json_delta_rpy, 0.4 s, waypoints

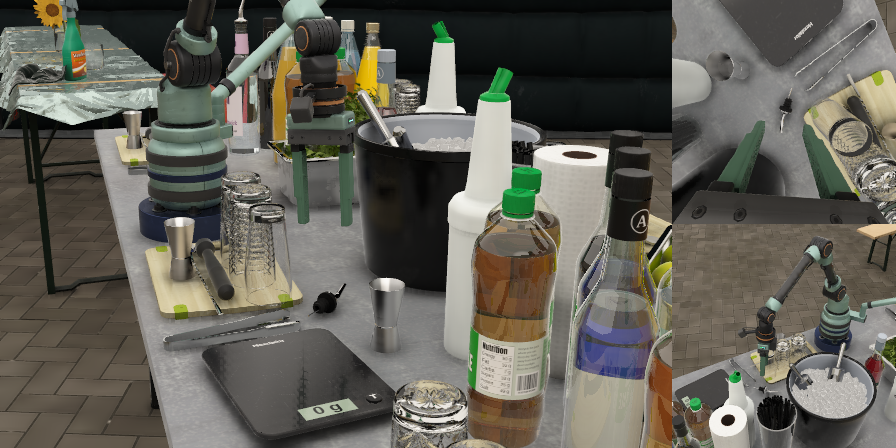R 416 -144 140, 7 -3 -100, -95 -29 -6, 50. Camera 1116 -1037 497, -58 76 -31, 79 61 1

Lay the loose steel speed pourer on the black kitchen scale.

{"arm": {"position": {"x": -2.9, "y": 7.2, "z": -50.6}, "rotation": {"roll": 1.2, "pitch": 2.3, "yaw": -2.6}, "grip": 0.59}}
